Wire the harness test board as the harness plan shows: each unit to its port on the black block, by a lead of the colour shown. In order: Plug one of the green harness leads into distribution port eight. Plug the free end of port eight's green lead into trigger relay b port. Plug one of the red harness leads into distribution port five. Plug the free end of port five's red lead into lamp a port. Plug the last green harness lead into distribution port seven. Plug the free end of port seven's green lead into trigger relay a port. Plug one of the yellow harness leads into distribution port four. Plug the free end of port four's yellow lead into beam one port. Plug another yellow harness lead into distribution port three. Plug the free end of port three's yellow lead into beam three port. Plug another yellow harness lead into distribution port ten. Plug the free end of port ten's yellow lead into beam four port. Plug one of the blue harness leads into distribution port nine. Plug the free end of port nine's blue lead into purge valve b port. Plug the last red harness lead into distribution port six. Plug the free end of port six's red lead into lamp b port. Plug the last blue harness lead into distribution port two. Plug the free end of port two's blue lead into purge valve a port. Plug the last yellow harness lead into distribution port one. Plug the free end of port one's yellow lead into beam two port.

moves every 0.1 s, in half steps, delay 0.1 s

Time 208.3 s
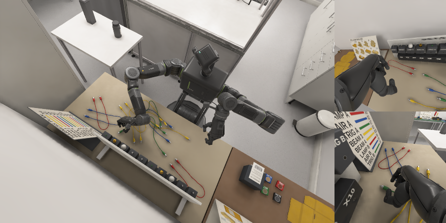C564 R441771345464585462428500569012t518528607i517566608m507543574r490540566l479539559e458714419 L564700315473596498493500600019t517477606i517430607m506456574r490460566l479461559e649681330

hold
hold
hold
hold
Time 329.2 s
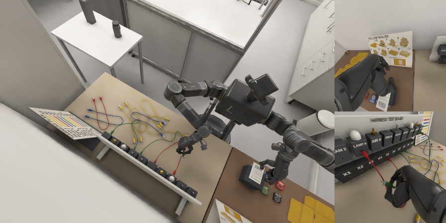C564 R542752302503590457401507510001t519535606i518557608m506546562r490543556l478542551e525705387 L632701269472596499495500600012t517472606i517434608m507457574r490460566l478461559e717684282

R425478514508540496500
R423482514506542496500
R422486511506542496500
R419488508506542496500
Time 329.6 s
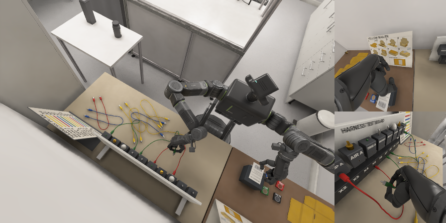C564 R527748304494592461407510536001t519535606i518557608m506546562r490543556l478542551e525703386 L632701269472596499495500600012t517472606i517434608m507457574r490460566l478461559e717684282

R418490497506540494500
R422492473506534496500
R430494451503526497500
R447494444502516501500i504482487
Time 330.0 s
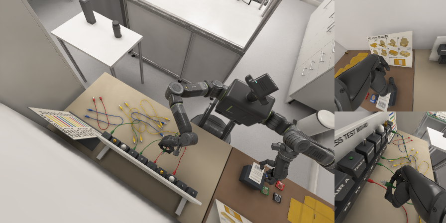C564 R512747302489594467419511558001t519535606i518557608m506546562r490543556l478542551e528704379 L632701270472596499495500600012t517472606i517434608m507457574r490460566l478461559e717684282

R466496452
R483496471499502502500
hold
hold
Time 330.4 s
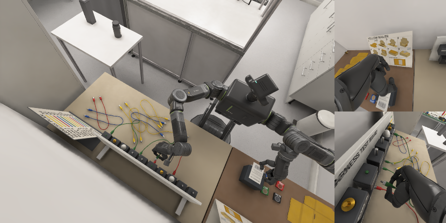C564 R505747294488594469423511563001t519535606i519557608m506546562r490543556l478542551e531704372 L632701269472596499495500600012t517472606i517434608m507457574r490460566l478461559e717684282

hold
hold
R500498500
hold
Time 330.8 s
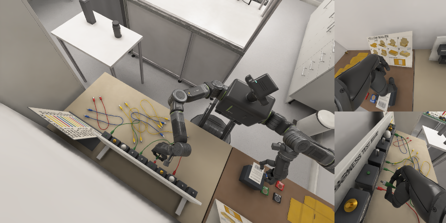C564 R505747294487594468423511562001t519535606i519557608m506546562r490543556l478542551e531704372 L632701269472596499495500600012t517472606i517434608m507457574r490460566l478461559e717684282

hold
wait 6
R500496500497490501500
R500494500495480502500
R498492499494474504500
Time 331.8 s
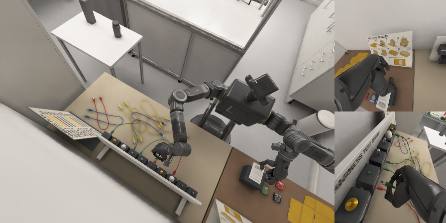C564 R505747293489593466419511558001t519535606i519557608m506546562r490543556l478542551e530704374 L632701269472596499495500600012t517472606i517434608m507457574r490460566l478461559e717684282

R497492501496476505500
hold
R500498500498494499500
R502498501
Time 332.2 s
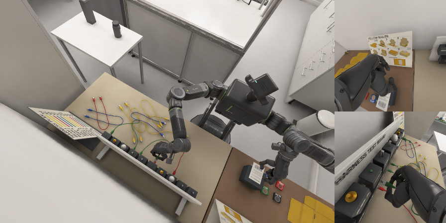C564 R505746293491593463413510548001t519535606i519557608m506546562r490543556l478542551e528704377 L632701270472596499495500600012t517472606i517434608m507457574r490460566l478461559e717684282

hold
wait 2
R498498499t501518490i504481486
R494500494501500503500
R493500489
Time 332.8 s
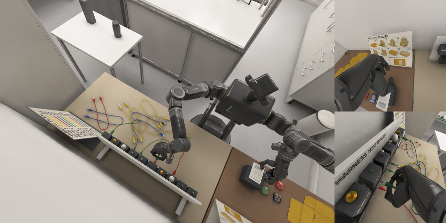C564 R504746293491592463413511548001t519535606i519557608m506546562r490543556l478542551e529704377 L632701269472596499495500600012t517472606i517434608m507457574r490460566l478461559e717684282

R493498489
R495496490
R494496492
R498496493
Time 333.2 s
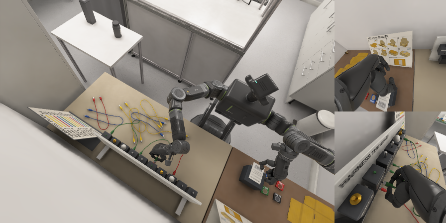C564 R503746291490593464413510548001t518535606i519557608m506546562r490543556l478542551e530704375 L632701269472596499495500600012t517472606i517434608m507457574r490460566l478461559e717684282

hold
hold
R499498491
R498498489
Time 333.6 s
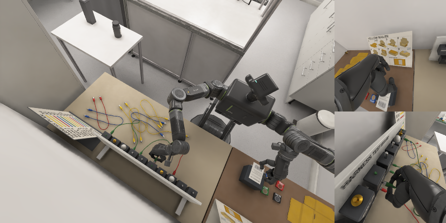C564 R502746290490593464413510549001t517535606i519557608m506546562r490543556l478542551e530704374 L632701270472596499495500600012t517472606i517434608m507457574r490460566l478461559e717684282

R496498486
R497496484
R497498484
R498498482
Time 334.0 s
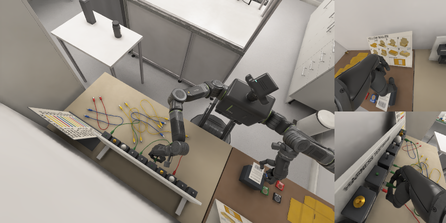C564 R502746289490593464413510549001t516535606i519557608m506546562r490543556l478542551e531705372 L632701270472596498495500600012t517472606i517434608m507457574r490460566l478461559e717684282

hold
R499496489
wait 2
R500498494t502509496i502489494
R501498498t501500500i500499500
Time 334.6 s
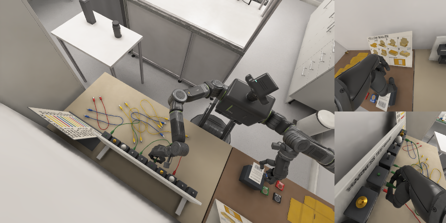C564 R502746289490593464413510549001t516535605i518557608m506546562r490543556l478542551e531705372 L632701270472596498495500600012t517472606i517434608m507457574r490460566l478461559e717684282

R500498500t500499500i500501500
R501498503t500498500i500501500
R502498505t500497500i500501499
R505494510500498500500t500497501i500502499
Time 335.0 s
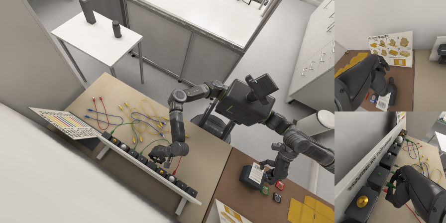C564 R502746288490593463413510548004t516533606i518559608m506546562r490543556l478542551e530705373 L632701269472596499495500600012t517472606i517434608m507457574r490460566l478461559e717684282

R511478523500494500500t500493500i499508499m500499504r500499504l500499503
R520460539499488502500t501495501m500499506
R536456561497478501500t501498500i499504500r500498507l501498506
R545468577497468501500m500500506l500499503
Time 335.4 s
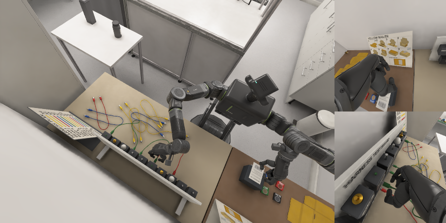C564 R504742293491592463411509544014t517527606i517566607m506544567r490542559l478541553e527702381 L632701269472596499495500600012t517472606i517434608m507457574r490460566l478461559e717684282

R547486578496462501500m500500505r500501503l500500503
R542500567496458501500m500499505r500500502l500500502
R538512555496456501500r500500502e481520591
R536516548496456501500e487520587
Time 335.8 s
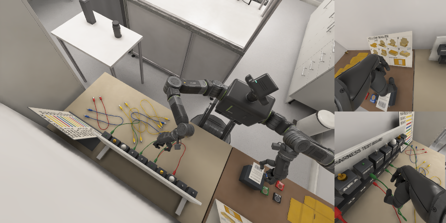C564 R513740307500591459403509520012t517528606i517566608m506544573r490541564l478540558e522705400 L632701270472596499495500600012t517472606i517434608m507457574r490460566l478461559e717684282

R535518546496456501500m500500501r500499501l501500501
R534518543496458501500r500499501
R532518543494458500500
R532520541494458500500l500499501
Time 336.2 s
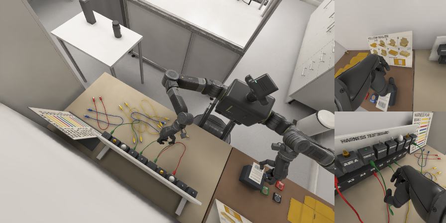C564 R519743315511590458401508492012t517528606i517566608m506543574r490540566l479540559e521710416 L632701270472596499495500600012t517472606i517434608m507457574r490460566l478461559e717684282

R531522538494458500500
R532522536496458501500
R531522538496458501500
R531522538494456498500
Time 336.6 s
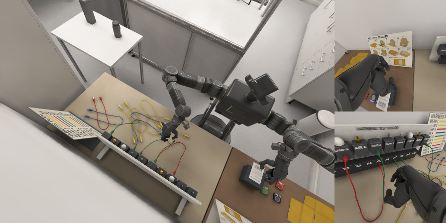C564 R525748322522589459407507465012t517528606i517566608m506543574r490540566l478539560e522716429 L632701270472596499495500600012t517472606i517434608m507457574r490460566l478461559e717684282

R531520538494458500500
R532520536494458500500
R532520536496458501500
R532522536494458500500
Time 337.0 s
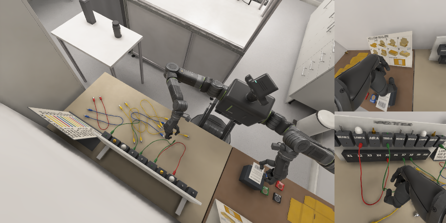C564 R532752329533587464420505440012t517528606i517566608m506543574r490540566l478539560e526722441 L632701270472596499495500600012t517472606i517434608m507457574r490460566l478461559e717684282

R532524536494458500500
R534526535494458500500
R535528533496456501500
R538534530496456501500
